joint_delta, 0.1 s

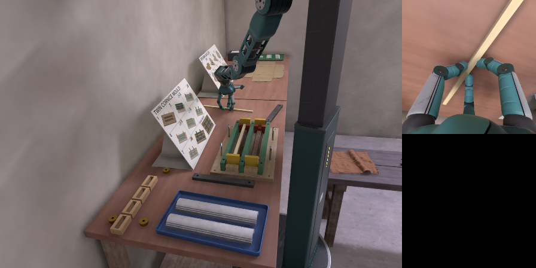R joints 33 31 44 -37 -52 -114, 469 -311 16, 0 0 -100, -15 99 0, 23, tips 0 -11 153, 21 12 153, -21 12 153. Torso joints 829. Base. Camera -350 1054 701, 53 -70 -47, -82 -57 -8

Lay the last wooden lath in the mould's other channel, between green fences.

R500501498500501501485t500517491i492495496m509494496 B500500500
